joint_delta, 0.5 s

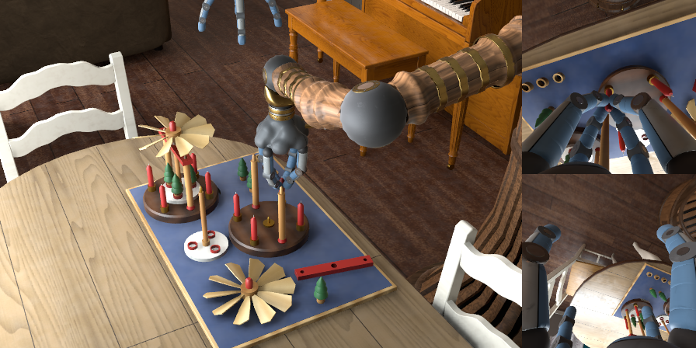R joints 67 84 -82 94 85 -98 -64, 684 -493 310, 0 0 -100, 0 100 0, 195, tips 0 -110 179, 109 0 179, 0 109 179, -109 0 179. L joints 27 81 -106 103 77 -77 40, 615 21 112, 1 0 -100, -77 63 0, 9, tips 0 13 180, 14 0 179, 0 -15 180, -15 0 179. Torso joints 341. Camera 733 1381 1055, -4 -83 -56, -100 7 -3

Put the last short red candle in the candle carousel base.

L499493495495492504499491t500492495i489499494m500513493r510500495
